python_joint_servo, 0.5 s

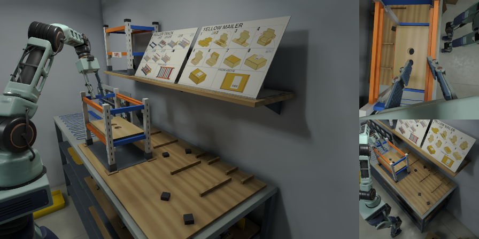R joints -39 33 23 64 -29 99 -49, 411 356 357, 12 -34 -93, -95 -31 0, 49. Torso joints 407. Base. Camera 70 -777 568, 59 75 -30, 79 -62 1
arm.servo_j([-0.681, 0.581, 0.405, 1.118, -0.498, 1.725, -0.851])
arm.gripper.move(0.049)
torso.move(0.407)
base.move(0.000, 0.000, 0.000)

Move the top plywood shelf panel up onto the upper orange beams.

arm.servo_j([-0.400, 0.561, 0.555, 1.347, -0.464, 1.345, -1.573])
